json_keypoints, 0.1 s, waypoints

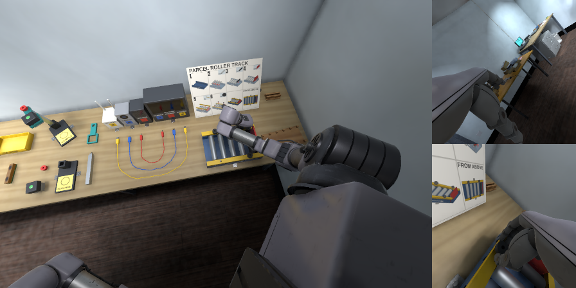R 284 -520 80, -1 0 -100, -63 -77 0, 28, tips 15 24 124, 22 67 125, 5 68 125, -12 43 56, -28 40 51. L 436 495 297, -26 37 -89, 11 -91 -41, 96, tips 15 12 123, 26 -105 124, 5 -106 125, -16 -106 122, -40 -102 103. Base. Head -60 68. Camera 189 -49 924, 19 -32 -93, -87 -50 0
{"right": {"points": [285.2, -519.9, 199.9, 299.8, -501.1, 79.9, 269.2, -538.3, 80.0], "thumb": [15.1, 24.3, 124.2], "index": [22.3, 67.2, 124.7], "middle": [5.0, 67.6, 125.0], "ring": [-11.8, 42.6, 55.6], "little": [-27.7, 39.9, 51.2]}, "left": {"points": [467.0, 450.7, 403.5, 442.0, 442.9, 272.8, 429.7, 548.0, 320.5], "thumb": [15.0, 12.0, 123.1], "index": [25.9, -105.4, 124.4], "middle": [5.0, -106.2, 125.3], "ring": [-16.1, -106.4, 121.7], "little": [-39.7, -102.0, 103.2]}, "base": [0.0, 0.0, 0.000], "head": [-1.047, 1.186]}

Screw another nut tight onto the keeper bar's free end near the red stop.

{"right": {"points": [285.8, -520.0, 199.3, 279.7, -494.3, 79.4, 290.4, -544.7, 79.1], "thumb": [15.1, 23.2, 124.2], "index": [22.3, 69.5, 124.7], "middle": [5.0, 70.4, 125.0], "ring": [-11.7, 39.9, 62.6], "little": [-27.6, 38.7, 56.1]}, "left": {"points": [466.4, 450.8, 403.5, 442.4, 442.6, 272.7, 429.8, 547.8, 319.8], "thumb": [15.0, 11.9, 123.1]}, "base": [-0.1, 0.1, 0.000], "head": [-1.041, 1.186]}
